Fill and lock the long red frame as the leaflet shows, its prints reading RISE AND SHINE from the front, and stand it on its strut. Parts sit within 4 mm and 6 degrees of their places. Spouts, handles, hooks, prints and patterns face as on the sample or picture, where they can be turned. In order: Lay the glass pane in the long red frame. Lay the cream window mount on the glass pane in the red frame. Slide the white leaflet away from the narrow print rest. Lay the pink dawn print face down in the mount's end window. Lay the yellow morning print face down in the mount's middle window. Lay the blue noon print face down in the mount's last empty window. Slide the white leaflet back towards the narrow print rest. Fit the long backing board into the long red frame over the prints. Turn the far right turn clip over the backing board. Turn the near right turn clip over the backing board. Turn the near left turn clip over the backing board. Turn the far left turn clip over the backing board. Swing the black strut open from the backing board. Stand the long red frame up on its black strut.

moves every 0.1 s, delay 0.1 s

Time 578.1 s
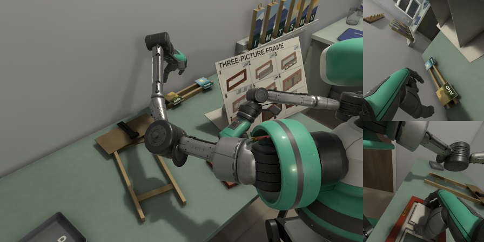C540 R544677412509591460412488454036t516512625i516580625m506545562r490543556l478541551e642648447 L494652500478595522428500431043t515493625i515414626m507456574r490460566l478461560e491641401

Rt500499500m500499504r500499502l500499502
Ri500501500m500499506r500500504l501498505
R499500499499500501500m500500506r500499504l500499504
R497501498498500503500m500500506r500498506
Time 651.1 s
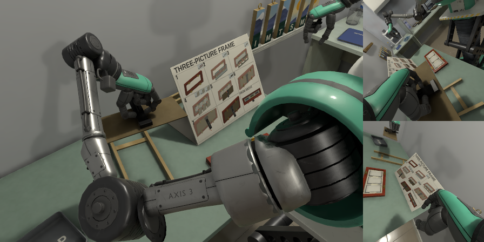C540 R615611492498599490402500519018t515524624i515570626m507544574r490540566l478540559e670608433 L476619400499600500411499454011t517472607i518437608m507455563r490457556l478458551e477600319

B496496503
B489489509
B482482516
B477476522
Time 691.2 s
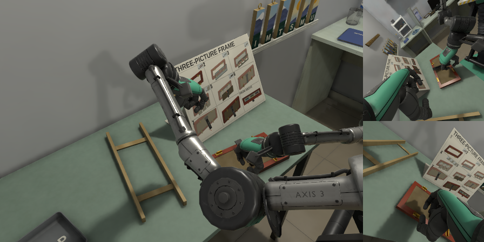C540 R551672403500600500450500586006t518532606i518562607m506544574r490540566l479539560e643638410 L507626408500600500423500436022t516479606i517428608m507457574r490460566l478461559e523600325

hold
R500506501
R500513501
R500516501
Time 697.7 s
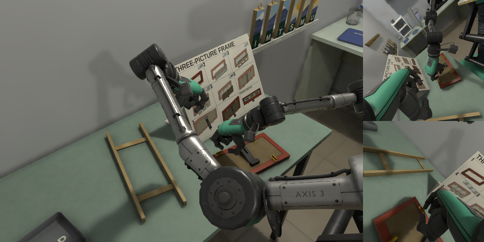C540 R537671421500600500422500562005t518532606i518562608m507544574r490540566l479539560e637627432 L507626408500600500423500436022t516479606i517428608m507457574r490460566l478461559e523600325

R491502512500527500500
R493501509501522499500
R496500506501515500500
R498500503500507500500
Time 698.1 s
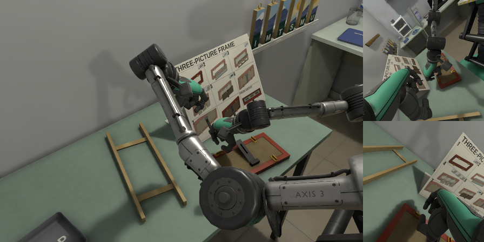C540 R534672425499600500446499584005t518532606i518562608m507544574r490540566l479539560e630628425 L507626408500600500423500436022t516479606i517428608m507457574r490460566l478461559e523600325

R499500501500502500500
R500500500
hold
R501501500
R501506501
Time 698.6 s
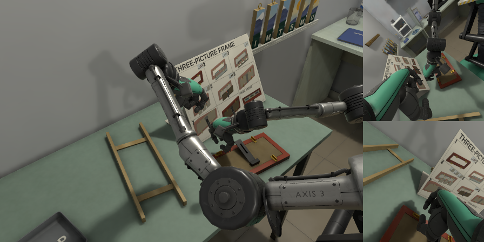C540 R533672425499600500448499585005t518532606i518562608m507544574r490540566l479539560e630628425 L507626408500600500423500436022t516479606i517428608m507457574r490460566l478461559e523600325

R500512501500501499500
R500515501
R500515501500501500500e500500500
R501512500
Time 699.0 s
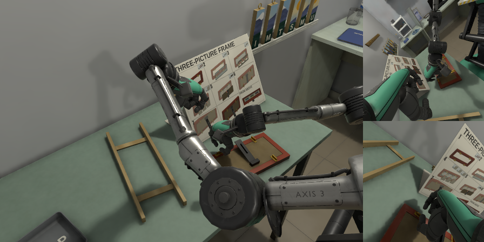C540 R534677426500600500449500586005t518532606i518562608m507544574r490540566l479539560e630628424 L507626408500600500423500436022t516479606i517428608m507457574r490460566l478461559e523600325

R501508501t500502500i501497500
R500504500t500505500i501495500
hold
Ri500495500
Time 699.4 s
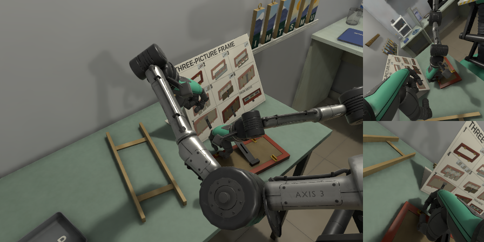C540 R534680426500600500449500586001t518535606i519558608m507544574r490540566l479539560e630628424 L507626408500600500423500436022t516479606i517428608m507457574r490460566l478461559e523600325

Rt500497500i500495500
Ri500495500
Rt500499499i500499499
Rt500508496i501494496m500500498r500500498l500500498
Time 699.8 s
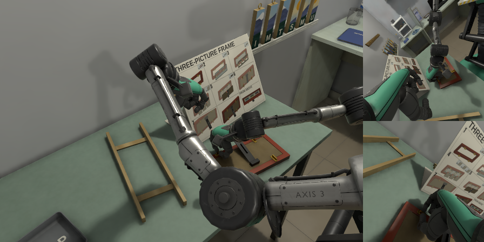C540 R534680426500600500449500586000t518534606i519553608m507544574r490540566l479539560e630628424 L507626408500600500423500436022t516479606i517428608m507457574r490460566l478461559e523600325

Rt501515493i502489492m500500497r500500497l501500497
Rt500500501i500500501m500500501r500500501l501500500
Rt501505497i501495497m499500500r499500500l500501500
Rt502511494i502489493m500500497r500501498l500501498
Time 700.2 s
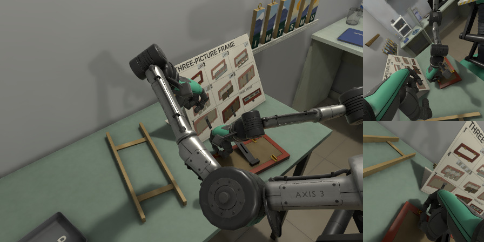C540 R534680426500600500449500586000t518537606i520552607m507544573r490540565l479539558e630628424 L507626408500600500423500436022t516479606i517428608m507457574r490460566l478461559e523600325

R500500500500499500500t502516491i503486490m500500497r500500497
R500500500500495500500t502515491m500500497r500500497
R501501500500489500500t502517490i503484489m500500497r500500497l500500498
R501502499500480500500l500500498
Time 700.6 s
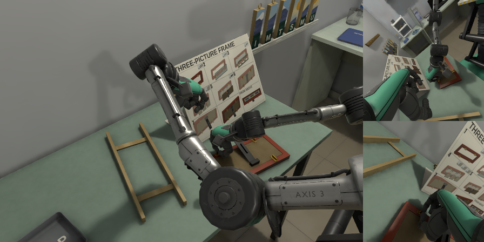C540 R534680426500600500445500583000t518537605i519552607m506544569r490541561l479540556e631628425 L507626408500600500423500436022t516479606i517428608m507457574r490460566l478461559e523600325

R501502499500473500500m500500497r500501497l500501498
R501503499500470500500i503484489m500500497l500501498
R501503499500468500500
R501502499500467500500m500500497r500501498l500501498e511487524
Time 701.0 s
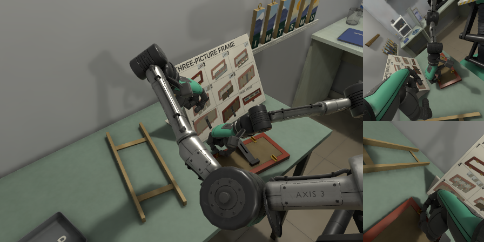C540 R534680426500600500417500555000t518537606i520551607m506544565r490541558l478541553e638626434 L507626408500600501423500436022t516479606i517428608m507457574r490460566l478461559e523600325

R501502499500468500500
R502502500500468500500
R502502500500467500500m500501499r499501499l500500499
R502502500500467500500
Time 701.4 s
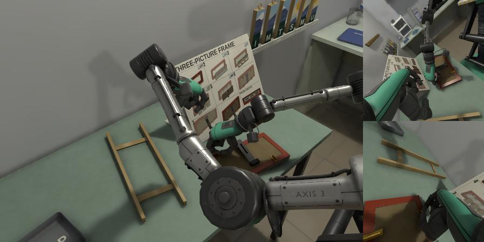C540 R534680425500600500400500510000t518537606i519551608m506544563r490542557l478542552e640619443 L507626408500600500423500436022t516479606i517428608m507457574r490460566l478461559e523600325

R502502500500468500500
R502502500500469500500
R502502501500471500500
R501502501500477500500
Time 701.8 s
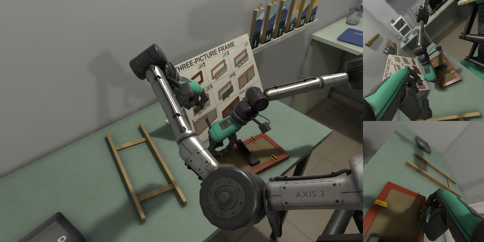C540 R534680425500600500407500463000t518537606i519551608m506545562r489543556l478542551e636613447 L507626408500600500423500436022t516479606i517428608m507457574r490460566l478461559e523600325

R501502501500484500500t501513493i502488492
R501502501500491500500t501505498i501495498
Rt500499500i500501500
Rt500498500
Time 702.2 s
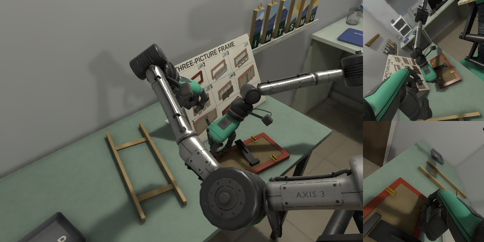C540 R535680425500600500416500445000t518537606i520551608m506545562r489543556l478542551e634612447 L507626407500600501423500436022t516479606i517428608m507457574r490460566l478461559e523600325

Rt500497500i500502500
Rt500497500i500502500
Rt500494501i499507500m500500502r500499501l500499501
Rt500496500i499510500m500499506r500500503l500500503
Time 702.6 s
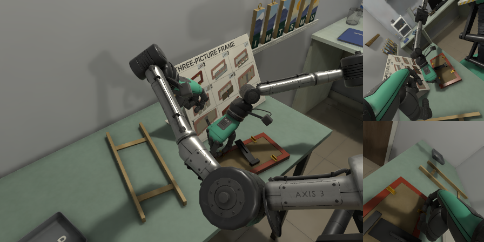C540 R535681425500600500416500445001t518534606i520554608m506545563r489543556l478542551e634612446 L507626408500600500423500436022t516479606i517428608m507457574r490460566l478461559e523600325

Rt499499500i498508500m500498507r500499504l501498505
Ri499503500m500499507r501497504l501499503
Rm500500506r501498504l501498505
Ri500499500r500498504
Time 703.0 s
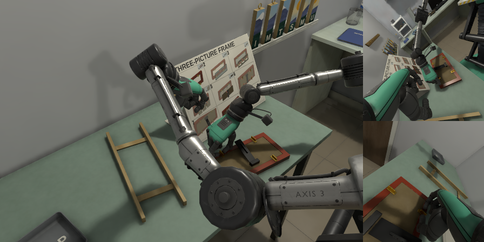C540 R535681425500600500416500445006t517532606i518563608m506543571r490540561l478540555e634612446 L507626408500600500423500436022t516479606i517428608m507457574r490460566l478461559e523600325

Rr500500502
Rr500500502l500500502
Rm500500501r500500502
R500499500r500500502
R500494500
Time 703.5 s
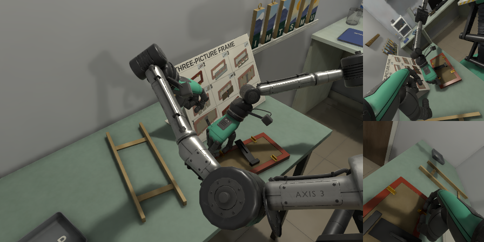C540 R535681425500600500416500445006t517532606i518562608m507543574r490540565l478539560e634612446 L507626408500600500423500436022t516479606i517428608m507457574r490460566l478461559e523600325

R500487500
R501480500500499500500
R502475500500497500500t500497500i499503500
R504478502500492500500t500492500i499509500
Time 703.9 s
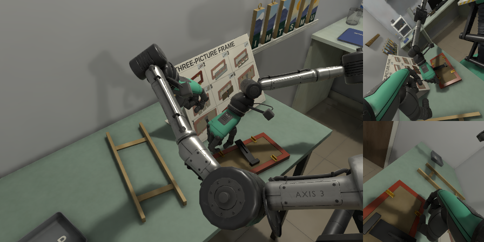C540 R535673425500600500417500444007t517531606i518563608m507543574r490540566l478539560e635610449 L507626408500600500423500436022t516479606i517428608m507457574r490460566l478461559e523600325

R507486503500485500500t499487501i498514500
R509493505499478501500
R511498506499473501500t498493501e491494500
R512501506499472500500t499497500
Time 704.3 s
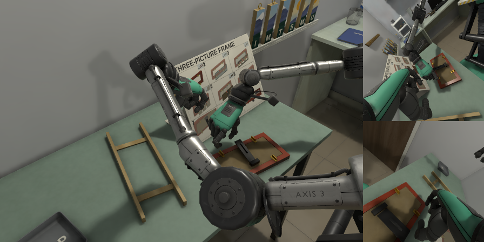C540 R539669427499600499438499421026t516519607i516576608m507543574r490540566l478539560e633608450 L507626408500600500423500436022t516479606i517428608m507457574r490460566l478461559e523600325

R512501506499472500500
R512500506499472501500
R511501506500473501500
R509501504500479500500
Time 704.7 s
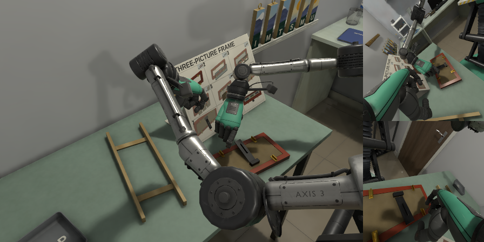C540 R544670430499600497476497403028t516517607i516577608m507543574r490540566l478539560e627606448 L507626408500600500423500436022t516479606i517428608m507457574r490460566l478461559e523600325

R506500503500486500500
R503500502500493500500
hold
hold
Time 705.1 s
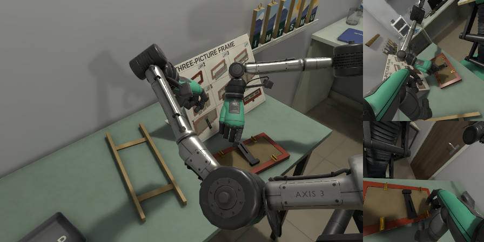C540 R546670431499600497489496401028t516517607i516577608m507543574r490540566l478539560e625605447 L507626408500600500423500436022t516479606i517428608m507457574r490460566l478461559e523600325

R501507500502500500500
R501514500504500499500
R501519499504499499500
R501519499504499500500
